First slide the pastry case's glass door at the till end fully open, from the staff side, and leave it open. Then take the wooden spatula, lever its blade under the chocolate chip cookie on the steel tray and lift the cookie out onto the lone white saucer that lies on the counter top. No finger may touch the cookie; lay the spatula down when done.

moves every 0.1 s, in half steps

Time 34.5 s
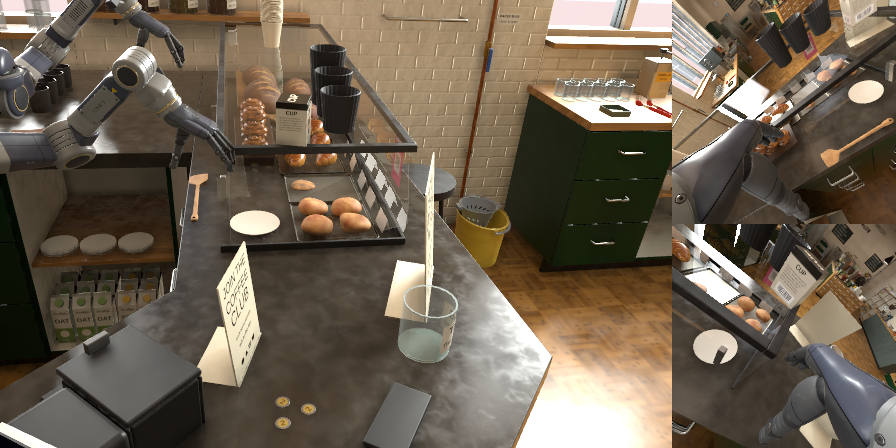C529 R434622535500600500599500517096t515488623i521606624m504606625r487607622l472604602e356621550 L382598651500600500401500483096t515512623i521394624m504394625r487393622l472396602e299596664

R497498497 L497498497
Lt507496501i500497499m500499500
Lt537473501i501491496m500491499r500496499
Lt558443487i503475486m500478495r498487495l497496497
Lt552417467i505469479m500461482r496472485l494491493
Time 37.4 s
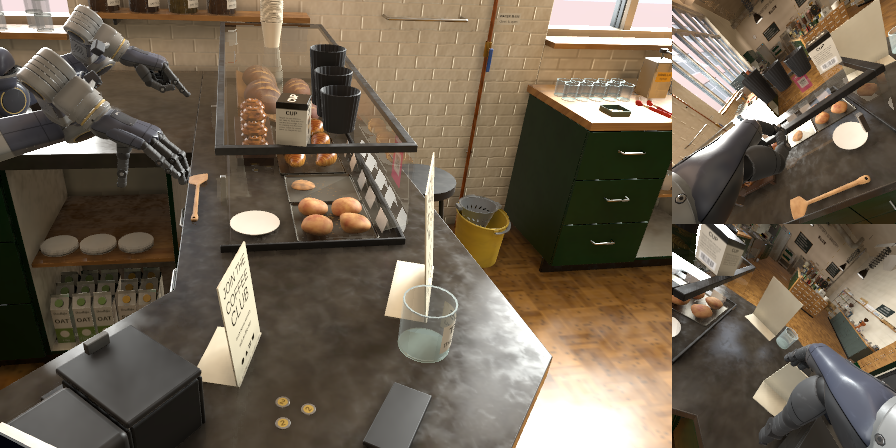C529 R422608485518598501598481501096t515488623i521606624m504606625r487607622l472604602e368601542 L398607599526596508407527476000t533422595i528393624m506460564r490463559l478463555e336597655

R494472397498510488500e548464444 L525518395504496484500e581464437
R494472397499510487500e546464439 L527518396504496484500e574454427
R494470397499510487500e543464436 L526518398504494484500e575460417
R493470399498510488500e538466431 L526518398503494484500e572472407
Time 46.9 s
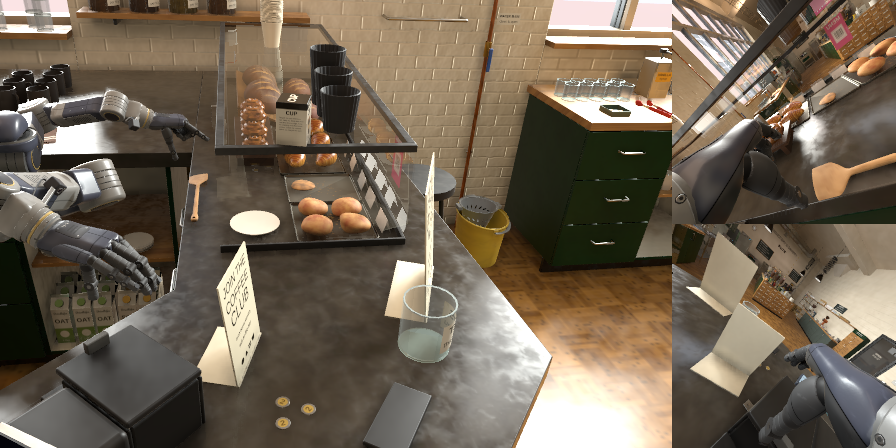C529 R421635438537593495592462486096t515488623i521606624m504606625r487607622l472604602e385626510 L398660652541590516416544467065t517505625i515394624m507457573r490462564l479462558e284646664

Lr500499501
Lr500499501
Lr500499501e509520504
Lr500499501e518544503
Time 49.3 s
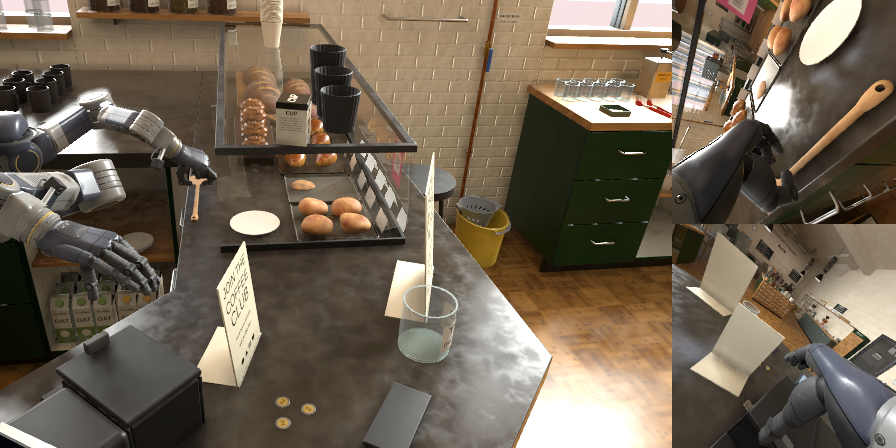C529 R421635438537593495592462486096t515488623i521606624m504606625r487607622l472604602e385626510 L410678622494594535401500483015t517474607i517433608m506456574r490460566l478461559e332637657

L499502497502500501500
L498498499
hold
hold
L498504499
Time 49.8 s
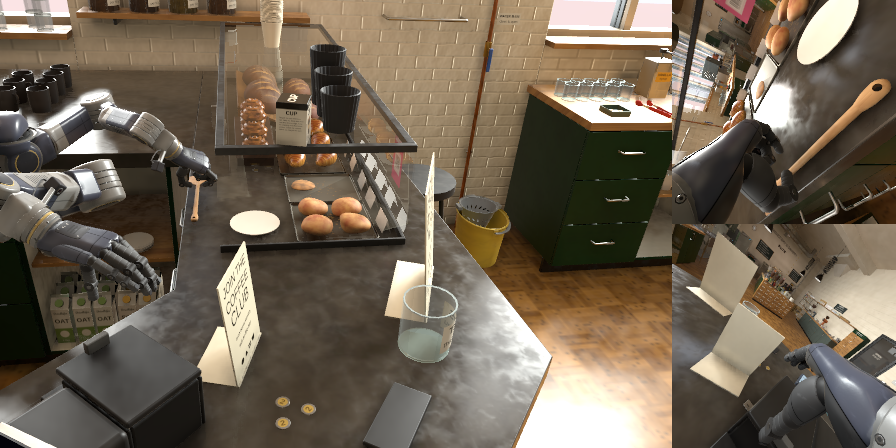C529 R421635438537593495592462486096t515488623i521606624m504606625r487607622l472604602e385626510 L410678622494593535401500483015t517474607i517432608m506456574r490460566l478461559e333637657

L496512498
L496516498
L498516499
L498514499
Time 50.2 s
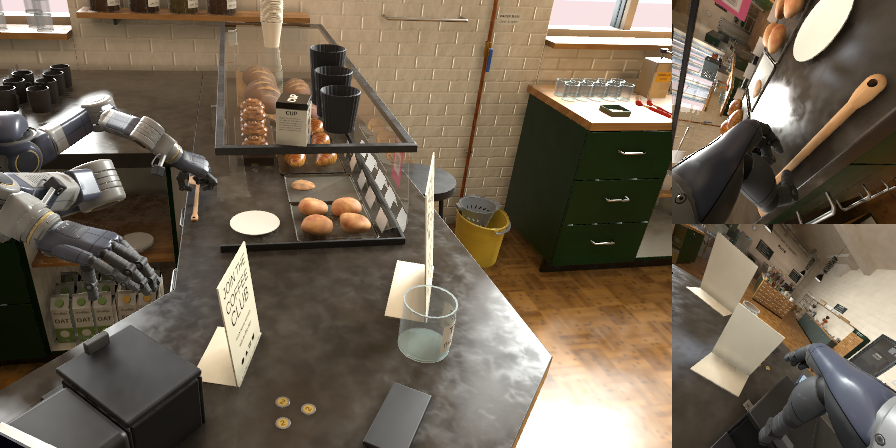C529 R421635438537593495592462486096t515488623i521606624m504606625r487607622l472604602e385626510 L410682622494593535401500483015t517474607i517432608m506456574r490460566l478461559e333639657

L498512499
L498510499
L498506499
L498504499
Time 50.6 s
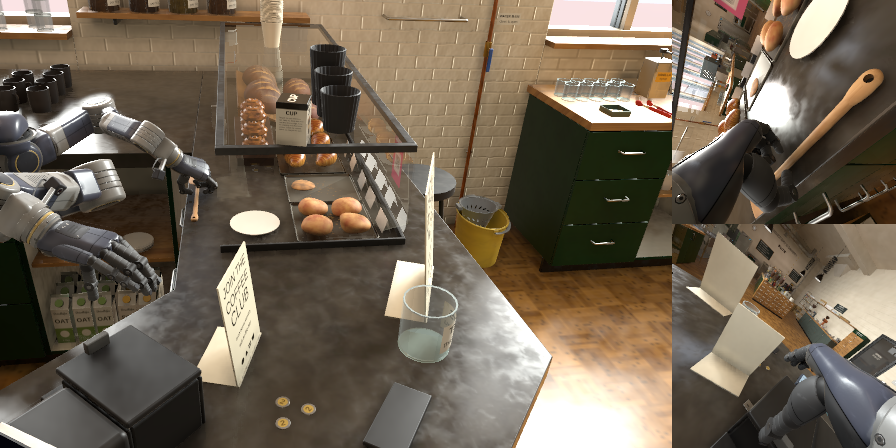C529 R421635438537593495592462486096t515488623i521606624m504606625r487607622l472604602e385626510 L410684622494593535401500483015t517474607i517432608m506456574r490460566l478461559e333640657

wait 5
L498500499
hold
hold
hold
L496500498
L496502498
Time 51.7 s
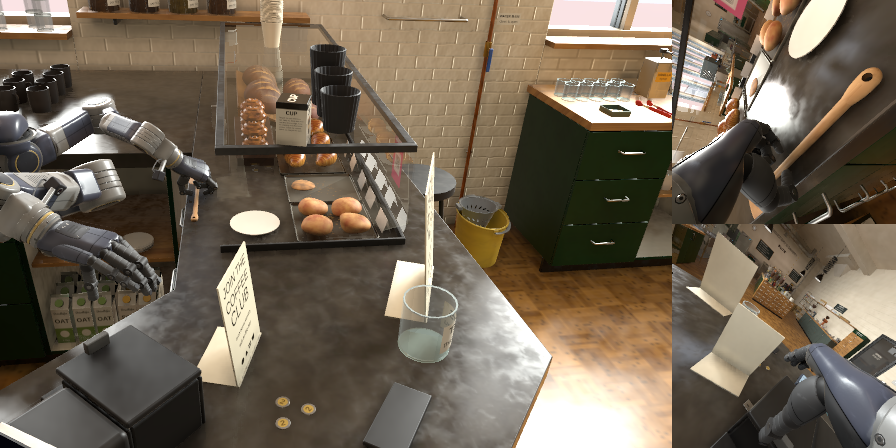C529 R421635438537593495592462486096t515488623i521606624m504606625r487607622l472604602e385626510 L410685622494593535401500483015t517474607i517432608m506456574r490460566l478461559e333641657

L498504499
hold
L498500499
L498500499
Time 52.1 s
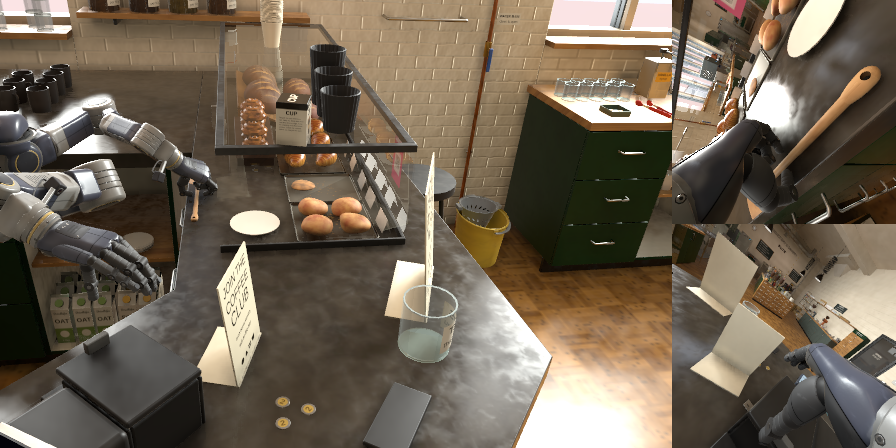C529 R421635438537593495592462486096t515488623i521606624m504606625r487607622l472604602e385626510 L410686622494593535401500483015t517474607i517432608m506456574r490460566l478461559e333641657

L498502499
L498502499
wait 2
Lt500495500i500505501
hold
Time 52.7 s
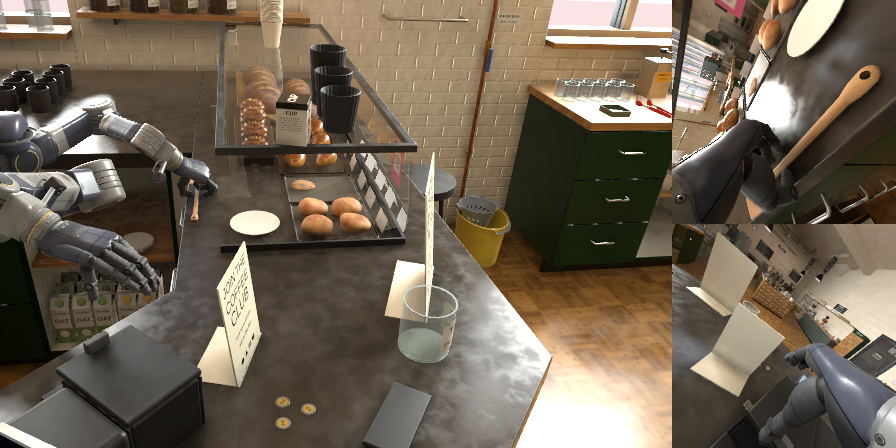C529 R421635438537593495592462486096t515488623i521606624m504606625r487607622l472604602e385626510 L410686622494593535401500483014t517473607i517433607m506456574r490460566l478461559e333641657

Li501505500
Li501505500
Li501505500
Lt500498500i500505500
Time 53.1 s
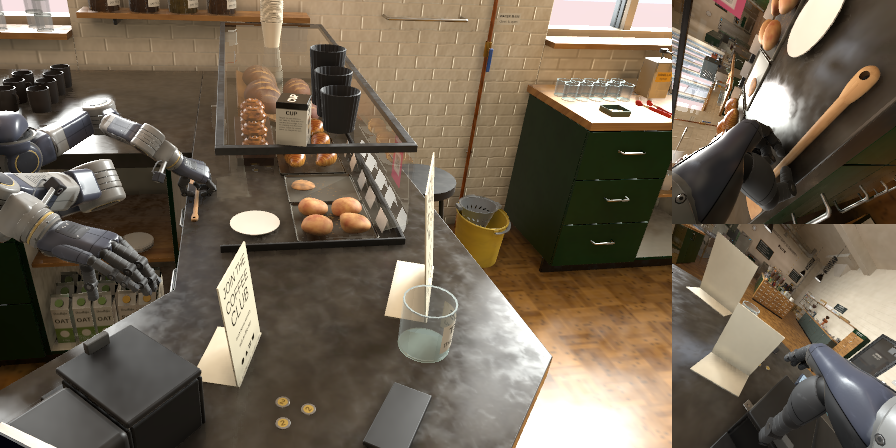C529 R421635438537593495592462486096t515488623i521606624m504606625r487607622l472604602e385626510 L410686622494593535401500483006t517469607i518439608m506456574r490460566l478461559e333641657

Lt500497500i500505501
Lt500496500i500505501
Li501505500
Lt501500499i500501499
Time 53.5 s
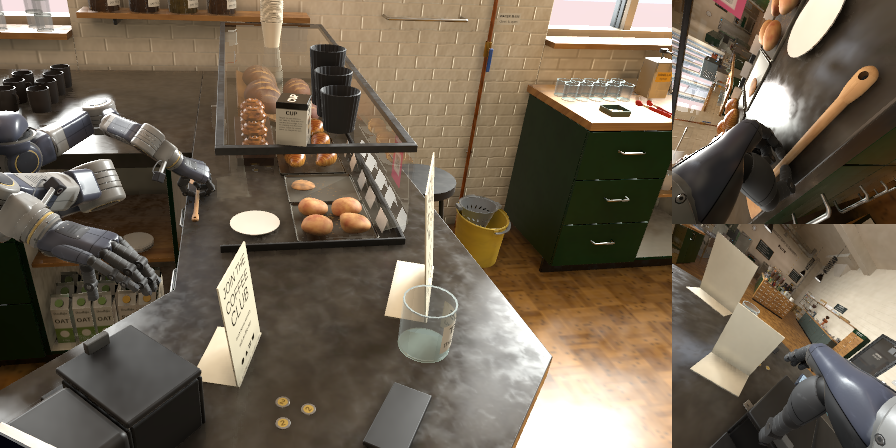C529 R421635438537593495592462486096t515488623i521606624m504606625r487607622l472604602e385626510 L410686622494593535401500483002t517467607i518444608m506456574r490460566l478461559e333641657

Lt501498498i501502498m500500499r500500499l501500499
Lt501495497i501504497m500500497r500500497l501500497
Lt501494497i501505497
Li501506497m500500497r500500497
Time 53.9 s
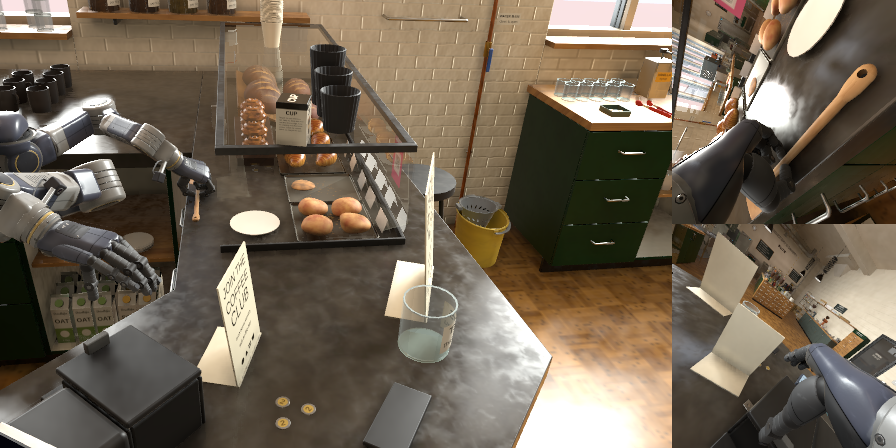C529 R421635438537593495592462486096t515488623i521606624m504606625r487607622l472604602e385626510 L410686622494593535401500483001t518466606i519444607m506456572r490460563l479461557e333641657

Lm500500497r500500497l501500497
Lm500500497
Lm500500497r500500497
Lt500495498m500500497r500499497l500500498
hold
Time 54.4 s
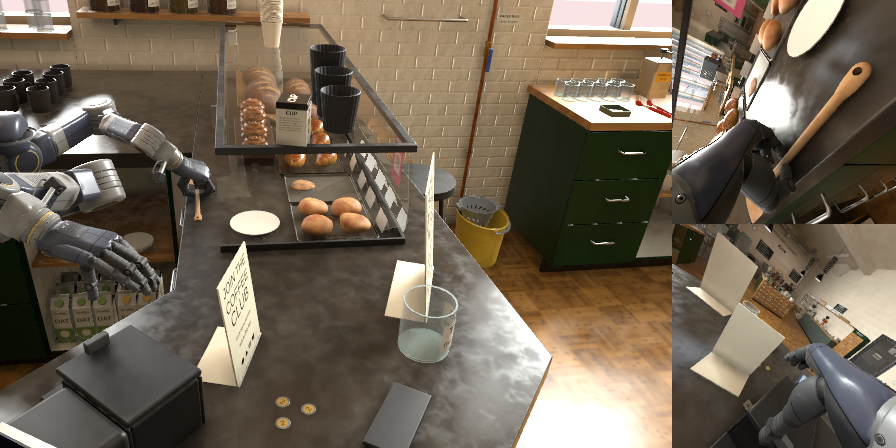C529 R421635438537593495592462486096t515488623i521606624m504606625r487607622l472604602e385626510 L410686622494593535401500483001t518466606i519444607m507456567r490460559l479461554e333641657

Lm500500497r500499498l500499498
hold
L496496498500502500500m500500497r499499498
L492480492500508500500
L490466487501516498500t500496498i501505498m500499498l500499499
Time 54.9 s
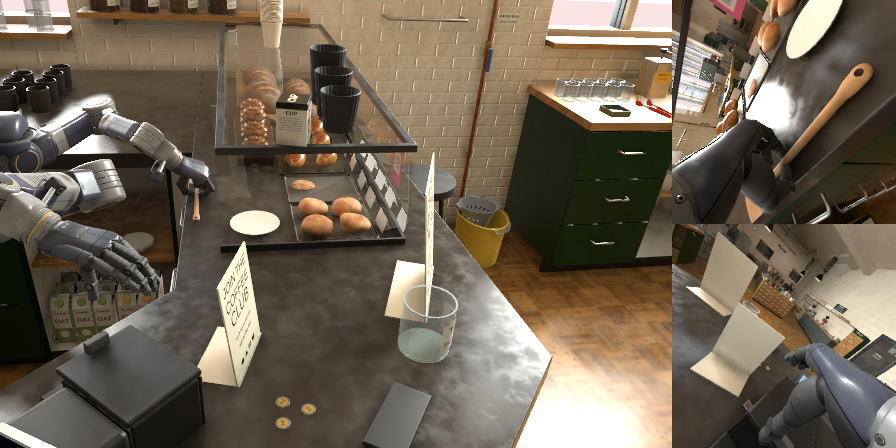C529 R421635438537593495592462486096t515488623i521606624m504606625r487607622l472604602e385626510 L409684621495593535401500486001t518466606i519444607m507456564r490459557l479460552e333641658

L491468485501526498500t500498499i500503499m500499500r500498499
L492478483500532500500m500500502r500499501l500499501
L492488483500536500500r500500502
L494494484500536500500m500501503l500500502e473508512
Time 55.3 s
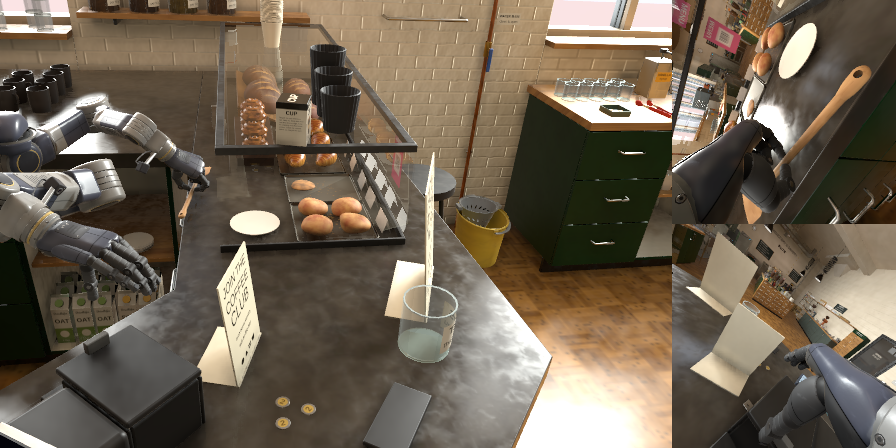C529 R421635438537593495592462486096t515488623i521606624m504606625r487607622l472604602e385626510 L408680618504593536400500509001t518466606i519444608m507456565r490458557l478459552e328641660

L494496482498536499500e476512509
L494496482498536499500e479518508
L494496484500536500500e482518507
L494496484500536500500e482516507
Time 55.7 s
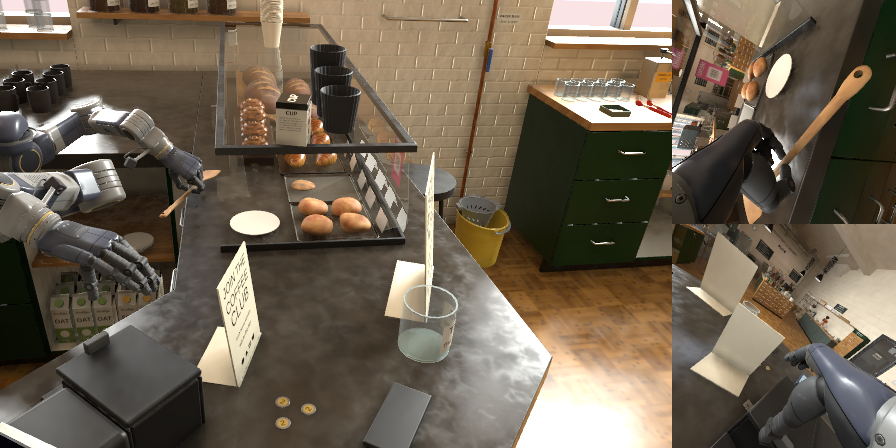C529 R421635438537593495592462486096t515488623i521606624m504606625r487607622l472604602e385626510 L408679614513593533407500537001t518466606i519444608m507456566r490458558l478459553e323644662

L494496484500536500500e482516507
L494496484500534500500
L494496484500534500500
L495496487498536499500
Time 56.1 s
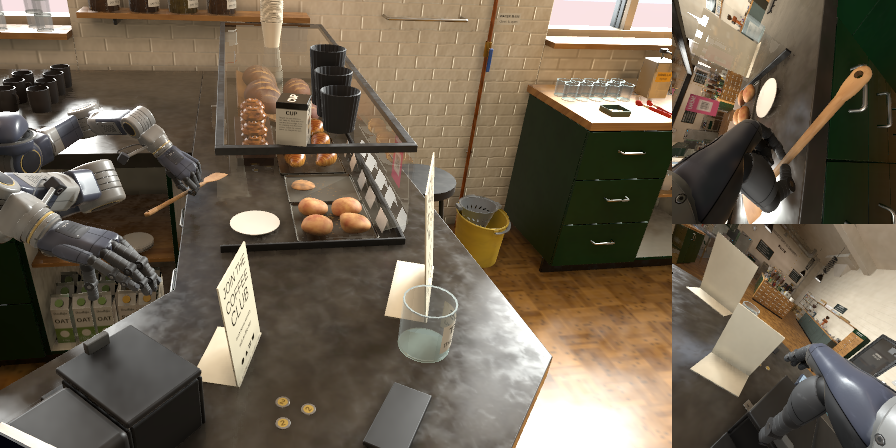C529 R421635438537593495592462486096t515488623i521606624m504606625r487607622l472604602e385626510 L407678610522593529420500560001t518466606i519444608m507456566r490458558l478459553e320648663

L496498490498536499500
L497498492500536500500t499499499i501504498r500500501
L498500495500536500500e503514497
L501500498500536500500
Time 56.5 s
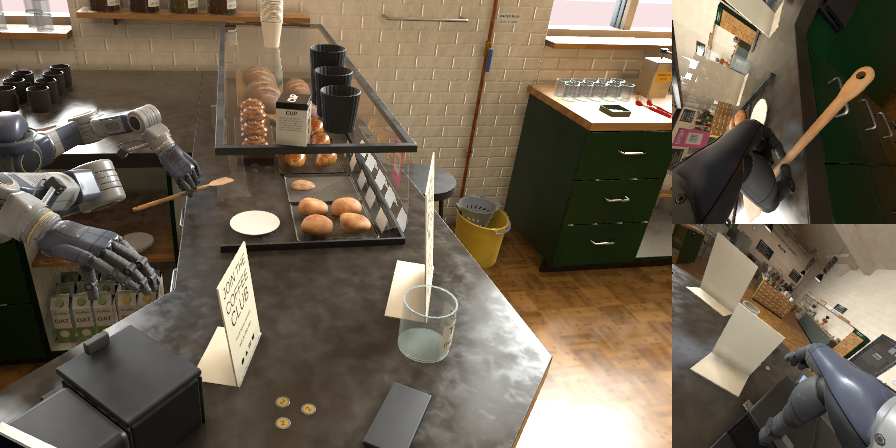C529 R421635438537593495592462486096t515488623i521606624m504606625r487607622l472604602e385626510 L407678609528593522438501578001t518466606i519444608m507456566r490458559l478459553e319653663

L503502503500536500500
L505504504500536500500
L506502507500536500500
L504502506500536500500
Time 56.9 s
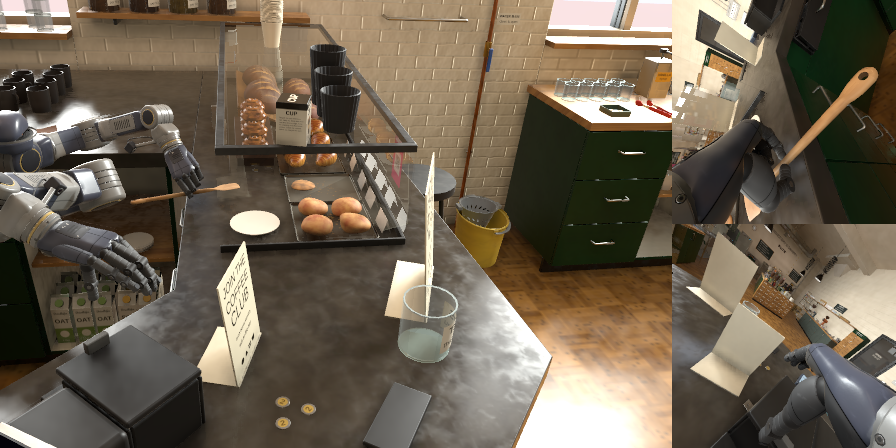C529 R421635438537593495592462486096t515488623i521606624m504606625r487607622l472604602e386626510 L408679609534593512465501594001t517466606i519444608m507456566r490458559l478459553e321658662

L504502506502534501500
L506502507502534501500e525502491
L506502507500536500500e528500490
L506504507500536500500e529502488
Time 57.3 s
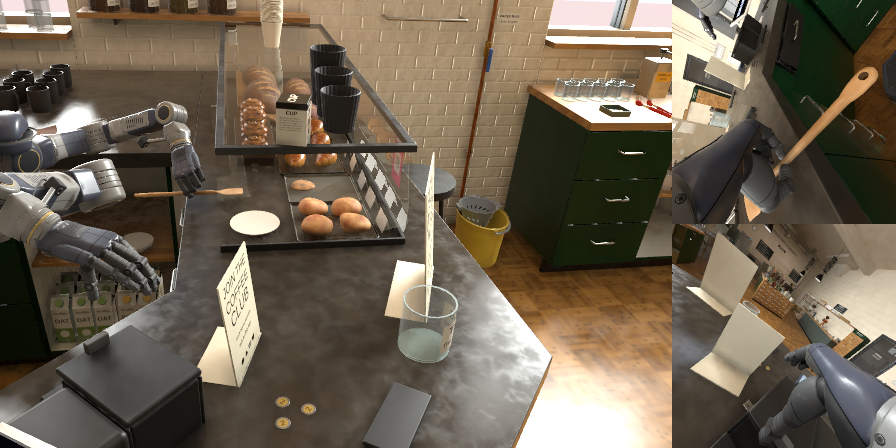C529 R421635438537593495592462486096t515488623i521606624m504606625r487607622l472604602e385626510 L410680611536593502492501600001t517466606i519444608m507456566r490458559l478459553e326659660

L506502507500536500500e531498487
L506502507500536500500
L506502507502536501500
L506504507502532501500
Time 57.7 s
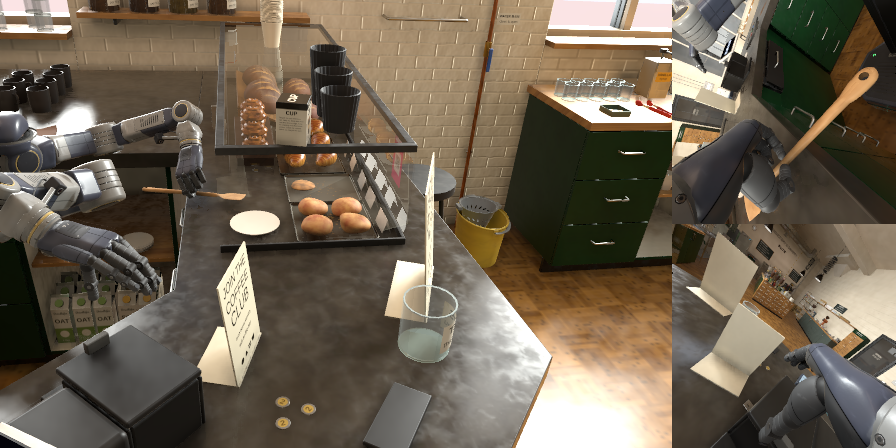C529 R421635438537593495592462486096t515488623i521606624m504606625r487607622l472604602e385626510 L412681612535593492520501598001t517466606i519444608m507456566r490458559l478459553e334659657

L505514504500526500500
L503522503501518498500
L499522502502510501500
L498516499
